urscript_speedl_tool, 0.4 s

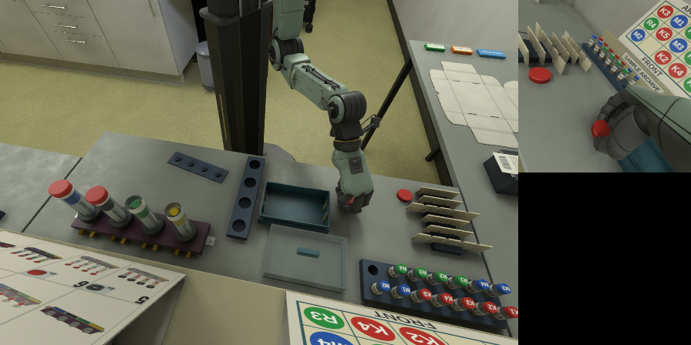R 264 598 336, 0 100 0, 24 0 -97, 30, tips 19 31 148, 32 81 150, 7 80 149, -13 49 75. Base. Camera 622, 1 82 57, 100 -2 0

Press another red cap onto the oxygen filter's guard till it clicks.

speedl(in_tool([-0.093, 0.025, -0.149, 0.00, 0.00, 0.21]), a=5)
rq_move(221)
set_thumb([0.000, 0.000, 0.000])
set_index([0.000, 0.000, 0.000])
set_middle([0.000, 0.000, 0.000])
set_ring([0.000, 0.003, -0.009])
set_base([0.000, 0.000, 0.000])
